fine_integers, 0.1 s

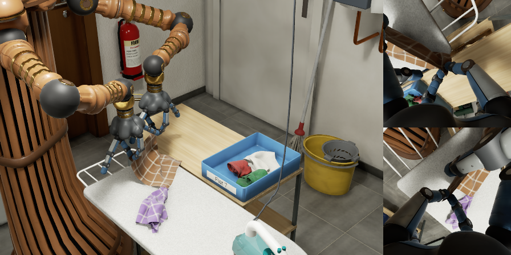R 439 -103 999, 3 5 -100, 96 -28 1, 0, tips 0 -6 176, 146 0 157, 1 12 178, -146 0 157. L 451 91 998, -1 -5 -100, -96 28 -1, 0, tips 0 6 176, 139 0 161, 1 -12 178, -140 0 160. Base. Camera 1269 -1575 2124, -32 80 -52, 93 36 -2
43927,-10290,99942,-24972,-18713,-773,0,0,-596,17646,14630,-8,15735,63,1245,17806,-14568,1,15742,45112,9071,99788,18609,-24827,555,0,0,575,17573,13870,-20,16123,100,-1194,17762,-14024,12,16035,0,0,0

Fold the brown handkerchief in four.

43614,-10317,99659,-24937,-18668,-716,0,0,-109,17358,14624,-7,15745,18,59,17115,-14597,2,15710,44773,9032,99502,18608,-24819,534,0,0,139,17311,14003,-18,16014,35,-74,17101,-14112,-55,15947,-1,1,-2
